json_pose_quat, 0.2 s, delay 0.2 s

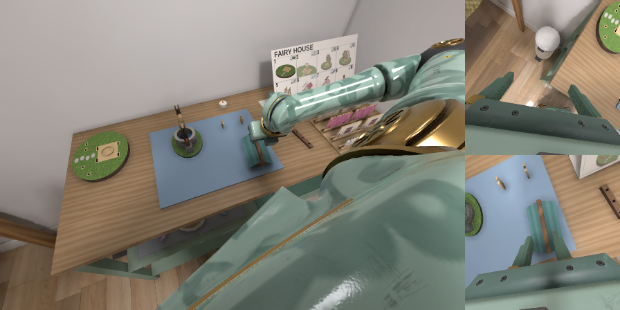R 347 -403 118, 35 -21 -91, -52 -85 -1, 38. L 469 337 170, 45 -1 -89, -1 -100 0, 110. Base. Camera 110 -50 592, 43 -40 -81, -68 -73 0
{"right": {"position": [0.347, -0.403, 0.118], "rotation": [0.054, 0.941, -0.267, 0.203], "gripper": 0.038}, "left": {"position": [0.469, 0.337, 0.170], "rotation": [0.003, 0.973, -0.002, 0.230], "gripper": 0.110}, "base": [0.000, 0.000, 0.000]}

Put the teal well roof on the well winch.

{"right": {"position": [0.357, -0.411, 0.089], "rotation": [0.058, 0.941, -0.266, 0.200]}}
